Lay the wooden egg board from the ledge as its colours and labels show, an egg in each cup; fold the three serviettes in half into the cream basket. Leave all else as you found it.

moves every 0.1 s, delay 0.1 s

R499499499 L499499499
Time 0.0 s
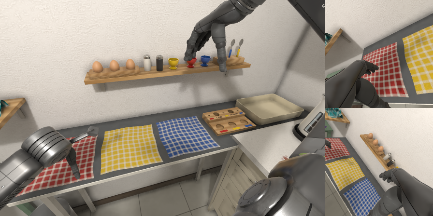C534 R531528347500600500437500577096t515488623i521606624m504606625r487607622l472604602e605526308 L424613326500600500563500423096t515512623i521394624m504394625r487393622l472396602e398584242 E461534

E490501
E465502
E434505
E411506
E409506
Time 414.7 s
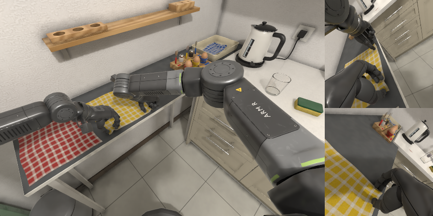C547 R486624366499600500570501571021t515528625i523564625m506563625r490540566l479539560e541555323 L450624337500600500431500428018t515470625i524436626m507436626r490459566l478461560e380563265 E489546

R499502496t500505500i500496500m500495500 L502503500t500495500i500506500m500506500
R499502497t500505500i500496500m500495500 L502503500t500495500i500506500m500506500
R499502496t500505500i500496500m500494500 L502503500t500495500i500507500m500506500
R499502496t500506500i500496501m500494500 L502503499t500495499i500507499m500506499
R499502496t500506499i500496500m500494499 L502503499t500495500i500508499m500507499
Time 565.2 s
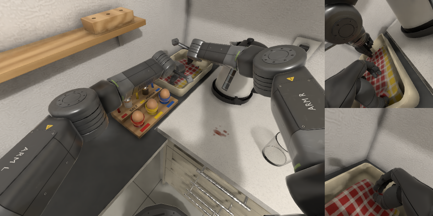C548 R540605427490594533542474587008t515536624i524559626m506560625r490540566l478539560e571547321 L520609391497596526444521420059t515490624i524417625m506417625r490460566l479461559e457562299 E489546

R498501489492499499500
R497500490493499499500
R498499491495499499500 Lt500501500
R498499493496499499500 Lt500501501
hold
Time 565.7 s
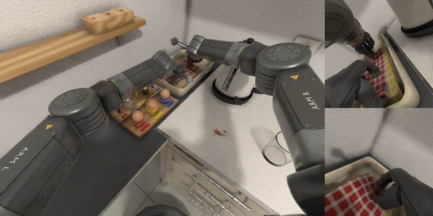C548 R540606423491597524541482589010t515535625i524560625m506560626r490540566l478539560e571546321 L520609391497596526444521420059t515490624i524417625m506417625r490460566l479461559e457562299 E489546

hold
Lt500501500
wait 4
R500500499
R500501499 Lt500500499
R499503499
R499503499
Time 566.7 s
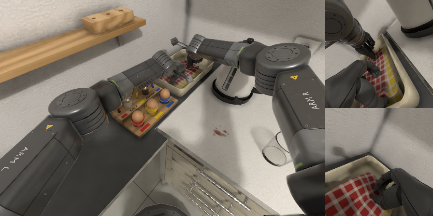C548 R540607422491597522540483590010t515535625i524560625m506560626r490540566l478539560e571547321 L520609391497596526444521420058t515490624i524417625m506417625r490460566l479461559e457562299 E489546

R499503498
R500503498
R500504498
R500504499 Lt500500501
R499503499
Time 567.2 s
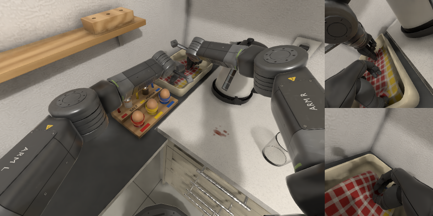C548 R540609422491597522540483590010t515535625i524560625m506560626r490540566l478539560e571548321 L520609391497596527444521420058t515490624i524417625m506417625r490460566l479461559e457562299 E489546

R499503499
R499503499
R499498499t500499500 L499499499
hold
Rt499498500 Lt500501500
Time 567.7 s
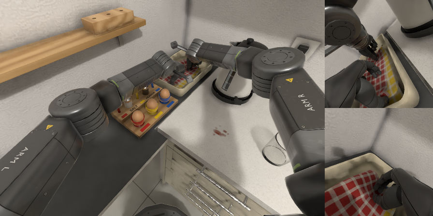C548 R540610423491597522540483590009t515535624i524560625m506560626r490540566l478539560e571549321 L520609392497596527444521420058t515489625i524417625m506417625r490460566l479461559e457562299 E489546

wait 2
L499499498
hold
Rt500499500 L499500498
hold
L499501499t500501499
Rt501499501
hold
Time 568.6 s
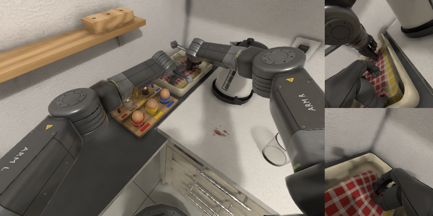C548 R540610423491597522540483590011t515534624i524560625m506560626r490540566l478539560e571549321 L520609391497596527444521420058t515489624i524417625m506417625r490460566l479461559e457562299 E489546

Lt501501500
R499499498
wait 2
Rt500498500 Lt501500501
hold
R499499500
hold
R499499501501500501500t499499500
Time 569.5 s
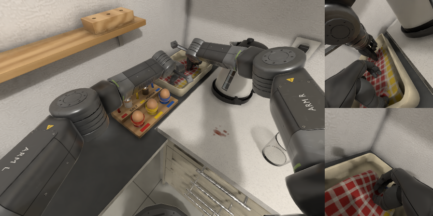C548 R540610423491597522540483590011t515534624i524560625m506560626r490540566l478539560e570549321 L520609392497596526444520420058t515490624i524417625m506417625r490460566l479461559e457562299 E489546

R500499501
R500499502
R500499502
R500499502501500500500
R500499502t500501500 Lt500501500
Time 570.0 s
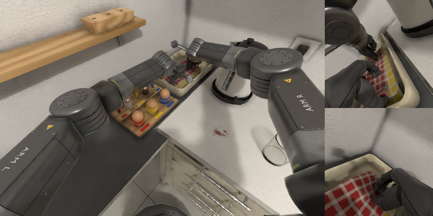C548 R540610424490597523541483590012t515533624i524560625m506560626r490540566l478539560e570550321 L520609392497596526444520420058t515489625i524417625m506417625r490460566l479461559e458562299 E489546

R500499502
R500499502
R500498502501501500500t501501500
R499498501
R499499501501500500500
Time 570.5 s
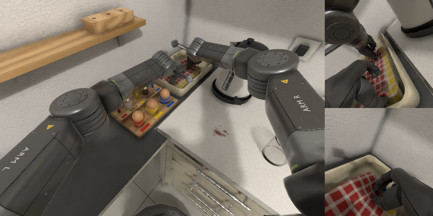C548 R540610426490597524541482589011t515534624i524560625m506560626r490540566l478539560e568550322 L520609392497596526444520420058t515490624i524417625m506417625r490460566l479461559e458562299 E489546

Lt501501500
Rt500501500
hold
hold
hold
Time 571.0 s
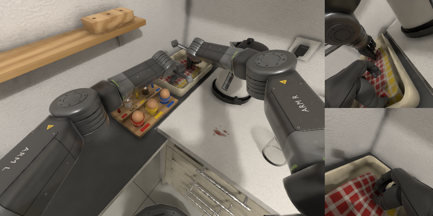C548 R540610426490596525541481589010t515535624i524560625m506560626r490540566l478539560e568551322 L520609392497596526444520420058t515490624i524417625m506417625r490460566l479461559e458562299 E489546

R500498500
R500499500
R499499501
R499499501501500501500t500499500
R499499502
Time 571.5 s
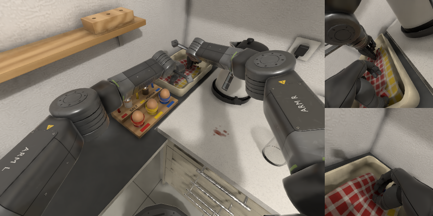C548 R540610427490596525541481589010t515535624i524560625m506560626r490540566l478539560e567551322 L520609392497596526444520420058t515490624i524417625m506417625r490460566l479461559e458562299 E489546

R499499502 L499501499
R499499501501500500500t499500500
R499499501
R500499502501500500500
R499499502
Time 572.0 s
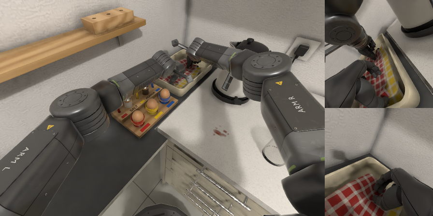C548 R540610428489596526541480589011t515534624i524560625m506560626r490540566l478539560e566552322 L520609392497596526444520419058t515490624i524417625m506417625r490460566l479461559e458562299 E489546

R500499502501501501500
R499499502t501501500
hold
R499498501501500500500
R499498501
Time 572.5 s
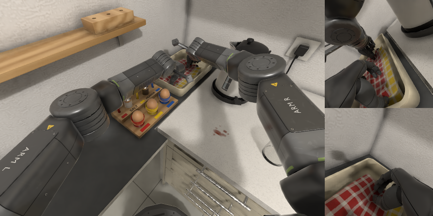C548 R540610430488595527542480589010t515534624i524560625m506560626r490540566l478539560e564553322 L520609392497596526444520419058t515490624i524417625m506417625r490460566l479461559e458562299 E489546

R499499501
R499499500
hold
hold
L499498499
L499497499
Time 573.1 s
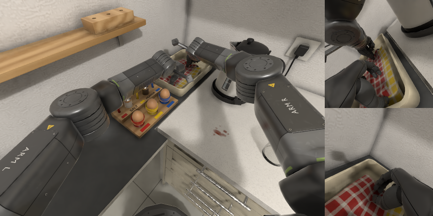C548 R540610431488595528542480588010t515535624i524560625m506560626r490540566l478539560e562554322 L520609392497596526444520419058t515490624i524417625m506417625r490460566l479461559e458562299 E489546

L500494499
Rt500499500 L501490499
R500498498 L500488499501500499500t499500500
L500488498502499499500
L499489498503499499500
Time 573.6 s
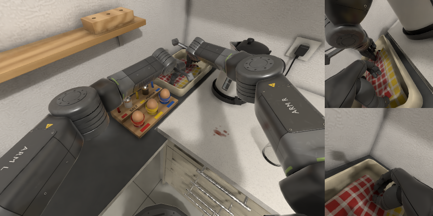C548 R540610431488595528542480588011t515534624i524560625m506560626r490540566l478539560e563554322 L520606392498596527445521420059t515490624i524417625m506417625r490460566l479461559e457560299 E489546

L499489499504499498500
L499491499504499498500
L500493498503499498500
hold
hold
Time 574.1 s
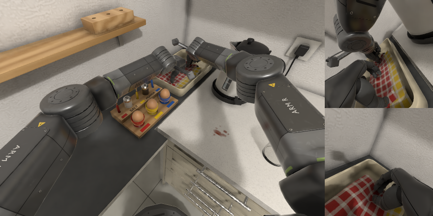C548 R540610431488595528542480588011t515534624i524560625m506560626r490540566l478539560e563554322 L520602392500595532447527420059t515490624i524417625m506417625r490460566l479461559e453559299 E489546

hold
L501500499i500501500
Rt500501500 L502501499500500501500t500494500i500503501m500503500
L504503499t500498500m500502500
L504505500500499502500t500497500i500502500m500502500
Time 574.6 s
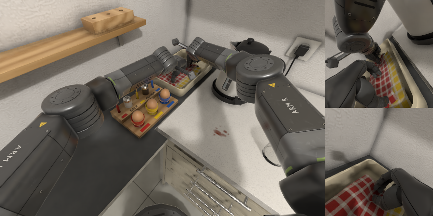C548 R540610431488595528542480588010t515534624i524560625m506560626r490540566l478539560e563554322 L521603392499595532446527420054t515488624i524418626m506418625r490460566l479461559e455560299 E489546

L505506500501499502500t501489499i500506499m500506499r500500498l500499498
L505505500501500502500t500497500i500501500m500502500r500500501l500499500
Rt499500500 L503504500500500502500t500501500r500500501l500500501
L503502499
Lt500503500
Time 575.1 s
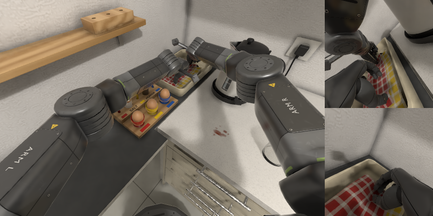C548 R540610431488595528542480588010t515535624i524560625m506560626r490540566l478539560e563554322 L524606393496595532446525420048t515484624i524421626m506421625r490460566l478461560e462560298 E489546

Rt500499500 L500499498
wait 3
R499499498
R499500499
R499501499
R499502499
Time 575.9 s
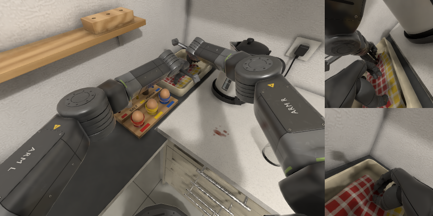C548 R540610431488595528542480588011t515534624i524560625m506560626r490540566l478539560e562554322 L524606393496595532446525420050t515486624i524421626m506421625r490460566l478461560e462560298 E489546

hold
hold
hold
R499502498
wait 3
L499500499
hold
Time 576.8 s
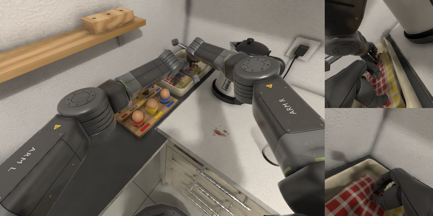C548 R540610431488595528542480588010t515535624i524560625m506560626r490540566l478539560e561555322 L524606393496595532446525420050t515486624i524421626m506421625r490460566l478461560e462561298 E489546

Rt500498501 L499501499
L498502500
L498504500
Rt499497501 L499504500
L499503499501500500500
